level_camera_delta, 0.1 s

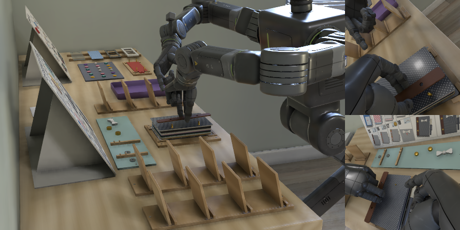R 15 405 1483, 53 46 -71, -84 34 -41, 72, tips 15 -12 123, 16 105 124, 6 44 74, -10 40 66, -22 40 59. L 36 474 1343, 0 100 0, 28 0 -96, 15, tips 15 -32 124, 24 -62 125, 7 -61 125, -10 -43 56, -22 -42 51. Base. Camera 531, 0 33 94, 100 0 0

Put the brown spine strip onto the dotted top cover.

R500500500t500500500i500500500m500500500r500500500l500500500 L502502495500502501485t501483494i499507498m499510496r499500500l500500500 B500500500
